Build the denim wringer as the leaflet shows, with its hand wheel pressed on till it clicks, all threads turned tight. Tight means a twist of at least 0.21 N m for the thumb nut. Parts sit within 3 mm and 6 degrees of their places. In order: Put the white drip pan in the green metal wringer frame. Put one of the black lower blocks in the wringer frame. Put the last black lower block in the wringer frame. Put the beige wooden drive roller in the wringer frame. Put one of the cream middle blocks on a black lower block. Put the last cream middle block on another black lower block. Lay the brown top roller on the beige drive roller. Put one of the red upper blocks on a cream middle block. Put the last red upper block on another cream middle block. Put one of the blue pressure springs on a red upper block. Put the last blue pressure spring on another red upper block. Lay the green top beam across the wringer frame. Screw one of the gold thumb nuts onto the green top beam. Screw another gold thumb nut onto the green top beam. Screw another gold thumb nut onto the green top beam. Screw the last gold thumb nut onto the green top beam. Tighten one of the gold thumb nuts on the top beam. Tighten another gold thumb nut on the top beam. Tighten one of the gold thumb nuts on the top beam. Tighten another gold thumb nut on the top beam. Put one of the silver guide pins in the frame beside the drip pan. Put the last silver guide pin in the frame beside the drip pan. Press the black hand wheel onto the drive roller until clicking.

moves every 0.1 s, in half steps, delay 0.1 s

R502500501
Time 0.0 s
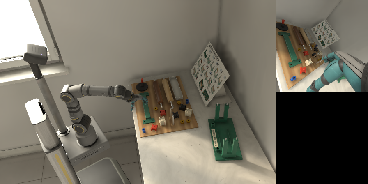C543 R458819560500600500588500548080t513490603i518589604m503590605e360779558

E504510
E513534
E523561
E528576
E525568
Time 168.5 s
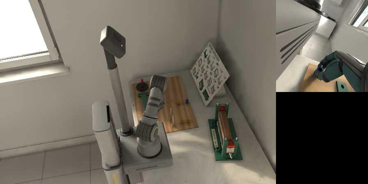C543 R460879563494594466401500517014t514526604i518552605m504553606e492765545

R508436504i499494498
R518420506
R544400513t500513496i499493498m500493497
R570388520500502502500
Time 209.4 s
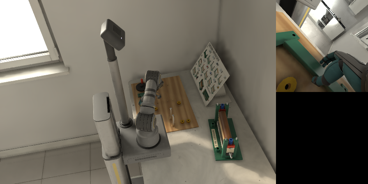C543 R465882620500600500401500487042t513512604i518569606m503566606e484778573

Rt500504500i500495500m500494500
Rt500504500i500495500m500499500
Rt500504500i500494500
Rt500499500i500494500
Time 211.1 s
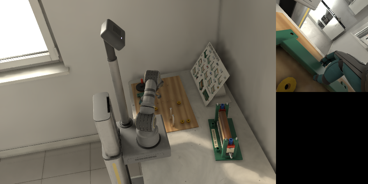C543 R465880620500600500401500487030t512518604i520560606m504561606e483776573

R589418480500560500500t505533487
R615410477500570500500
R633408475500572500500
R641410475500574500500
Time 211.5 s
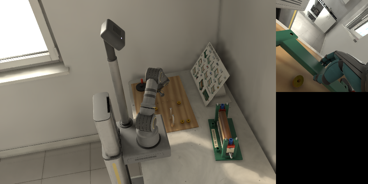C543 R477868618500600500401500516030t512518604i520560606m504561606e487766564

R645414477500572500500
R647418476500574500500
R649420476500574500500t505533487i497478492
R651424474500574500500
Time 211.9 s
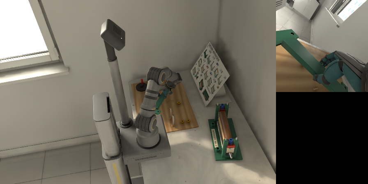C543 R499854614500600500416500554030t513518604i520560606m504561606e490757553

R651428472500576500500
R651432468500578500500
R651436464500580500500
R651438456500582498500
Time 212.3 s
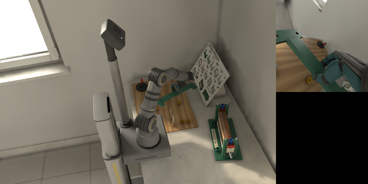C543 R523843610500600500445500584029t515518605i517560605m504560606e491754546

R651442450500586500500
R647444442500590498500
R644448431500592500500
R636454419500594498500
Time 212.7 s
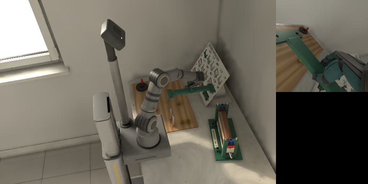C543 R547835603500600500489500599029t515518605i517560605m504560606e493752542

R628460407500594498500t501533487
R617464395500594498500
R605470384500596498500
R591476372500596500500
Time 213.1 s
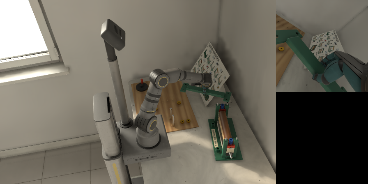C543 R568828589500600500540500591029t515518605i517560605m504560606e493751539

R577482360500596500500
R562490347500594498500
R548498341500592498500
R536508343498588498500t500533487e488500514
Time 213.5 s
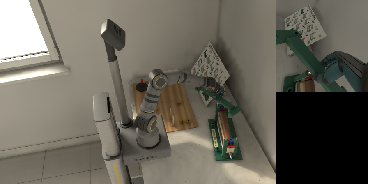C543 R582826568500600500581500558029t515518605i517560605m504560606e491750537

R526520351498584500500e495512540
R519530374498574500500e503526562
R516534410498560500500e510534568
R513528448498542500500
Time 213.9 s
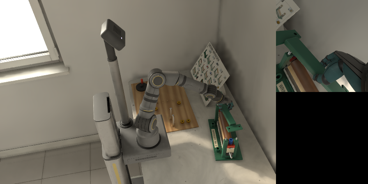C543 R587829544500600500599500514030t513518605i517560605m504560606e490750541

R509518476
hold
hold
hold
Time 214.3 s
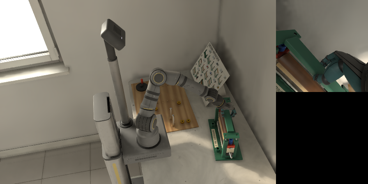C543 R589833537500600500600500496030t513518605i517560605m504560606e492754548

hold
R500504498
R500510498498498498500
R500514496
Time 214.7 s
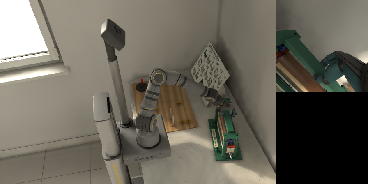C543 R589833537500600500600500496030t513518605i517560605m504560606e492755548

R500514496
R498512498500498500500
R498512498
R500514498
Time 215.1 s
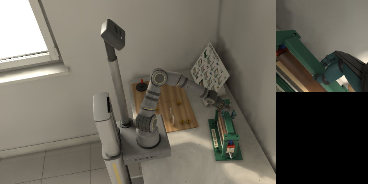C543 R589836537501600499600499497030t513518605i517560605m504560606e493755548

R500518498
R500520498
R500520498
R500512498
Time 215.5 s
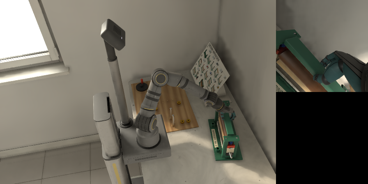C543 R589839537500600499600499497030t513518605i517560605m504560606e494755547

hold
R500498498
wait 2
R500500498t500518495i501489497m500494498
R500498498t501500500i500499500m500499500
Rt500499500i500501500m500501500
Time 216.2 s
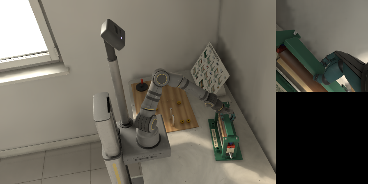C543 R589841537501600499600499497030t513517604i517560605m504560606e495756547

R500494500t500499500i499502500m500502500
R500486500t500499500i499502500m500502500
R500478498t500498500i500503500m500503500
R496468498t500492500i500507500m500507500
